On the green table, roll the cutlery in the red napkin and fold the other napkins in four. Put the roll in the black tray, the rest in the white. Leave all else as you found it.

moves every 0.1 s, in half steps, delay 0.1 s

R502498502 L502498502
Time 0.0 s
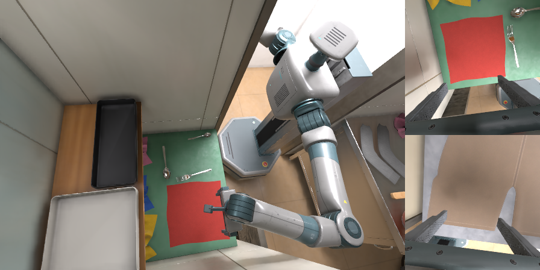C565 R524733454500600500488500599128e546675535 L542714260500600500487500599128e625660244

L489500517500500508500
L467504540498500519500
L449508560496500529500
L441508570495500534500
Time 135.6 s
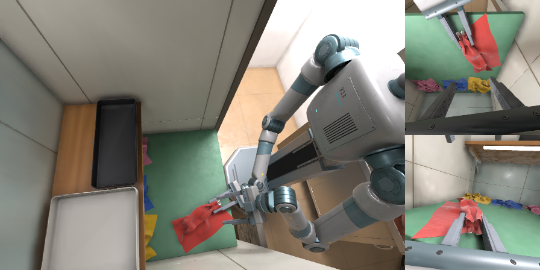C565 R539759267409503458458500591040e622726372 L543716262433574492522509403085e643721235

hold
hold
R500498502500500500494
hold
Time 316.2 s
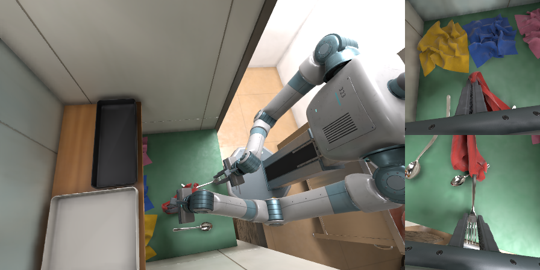C565 R547757300463592489472500596024e611724376 L487743264451587494488500599003e599714260

R520500508
R520500508
hold
hold
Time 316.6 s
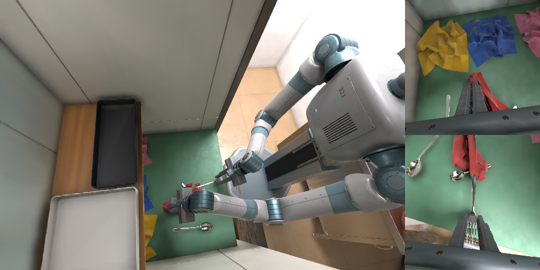C565 R549756300463592489472500596024e613725377 L487743264451587495489500599003e600714260

hold
hold
hold
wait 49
R501502506501502496500 L501494496
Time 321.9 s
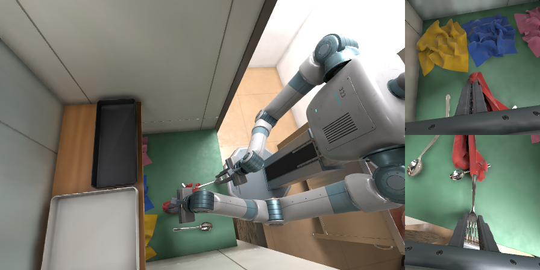C565 R549756300462592489472500596024e613725377 L487743264451587495489500599003e600714260

R489504506501504496500 L507494496
R481504506503504495500 L511496496
R477502505501504496500 L516498499
R475500505502504498500 L518500500
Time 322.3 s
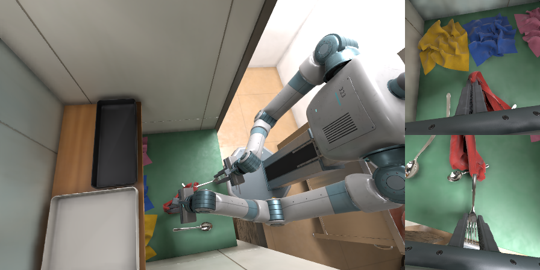C565 R546757301464593490473500596024e612725376 L489743264450587494488500599003e601715260

R473500506502504498500 L520500500
R472498504500504500500 L521500502500498500500
R472498502500504500500 L521502502
R474498503500504500500 L521502502
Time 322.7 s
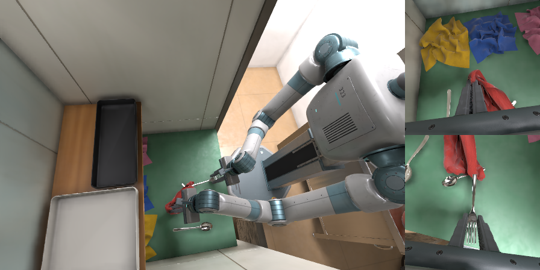C565 R541757302465593492476500597024e608723375 L492743264450586494487500599003e604716259

R475498505 L521502502
R475498509500504500500 L521502502
R476498511500506500500 L519502502
R477498515500508500500 L519500502
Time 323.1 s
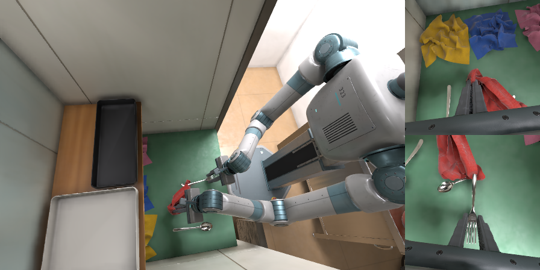C565 R537757302465593493478500598024e606722374 L495744264450586494487500599003e607718259

R479498517 L521502502498498500500
R479498519500506500500 L521500502
R481498518500506502500 L521500502
R479498519498508502500 L521500502
